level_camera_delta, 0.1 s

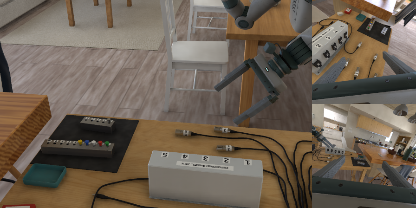R 139 384 1723, -49 7 -87, -87 -14 48, 128. L 202 581 993, -77 64 -1, -29 -33 90, 128. Camera 761, -2 50 86, 100 3 0

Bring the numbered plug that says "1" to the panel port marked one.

R500500500500500500500 L504502491487511504500
